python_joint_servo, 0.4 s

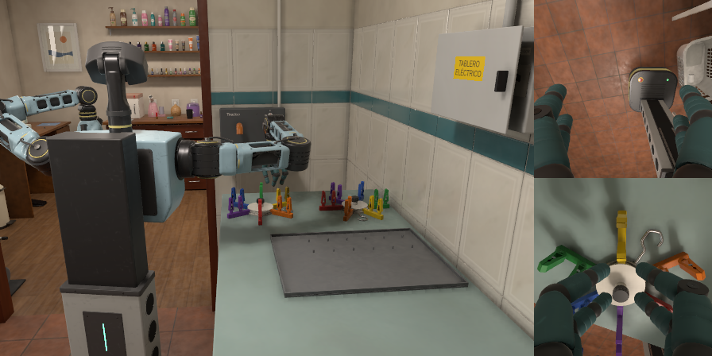R joints 83 66 -74 89 -93 99 -16, 497 -388 115, 0 0 -100, -78 -62 0, 25, tips 18 -21 131, 19 21 131, -19 21 131, -19 -20 131. L joints 140 65 -120 113 114 -97 134, 407 283 225, 0 0 -100, 0 -100 0, 112, tips 19 66 131, 19 -66 131, -19 -66 131, -19 66 131. Torso joints 703. Base. Camera -1050 -517 582, 95 10 -28, 10 -100 -1
right.servo_j([1.445, 1.156, -1.299, 1.552, -1.623, 1.723, -0.287])
right.gripper.move(0.025)
right.move_thumb(0.018, -0.021, 0.131)
right.move_index(0.019, 0.021, 0.131)
right.move_middle(-0.019, 0.021, 0.131)
right.move_ring(-0.019, -0.020, 0.131)
left.servo_j([2.440, 1.135, -2.098, 1.974, 1.989, -1.694, 2.341])
left.gripper.move(0.112)
left.move_thumb(0.019, 0.066, 0.131)
left.move_index(0.019, -0.066, 0.131)
left.move_middle(-0.019, -0.066, 0.131)
left.move_ring(-0.019, 0.066, 0.131)
torso.move(0.703)
base.move(0.000, 0.000, 0.000)

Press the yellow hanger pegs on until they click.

right.servo_j([1.435, 1.152, -1.303, 1.547, -1.627, 1.710, -0.261])
left.servo_j([2.439, 1.135, -2.098, 1.973, 1.989, -1.694, 2.341])
